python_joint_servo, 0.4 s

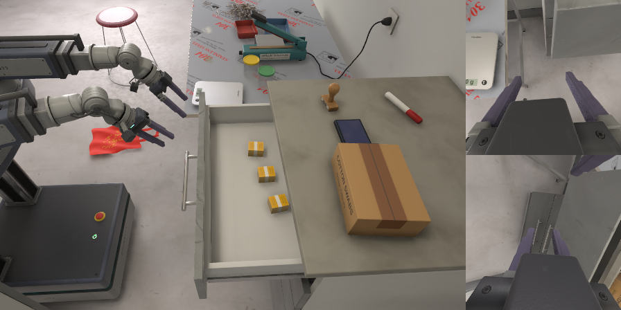R joints -19 11 11 -3 -52 -83, 592 3 799, 60 16 -79, 77 16 62, 32. L joints 0 13 37 0 -55 0, 638 170 792, 57 0 -82, 0 -100 0, 80. Torso joints 498. Camera 763 -651 1486, 4 65 -76, 100 -5 1
right.servo_j([-0.325, 0.011, 0.011, -0.050, -0.907, -1.447])
right.gripper.move(0.032)
left.servo_j([0.001, 0.013, 0.037, 0.002, -0.959, 0.000])
left.gripper.move(0.080)
torso.move(0.498)

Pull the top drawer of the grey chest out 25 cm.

finish()
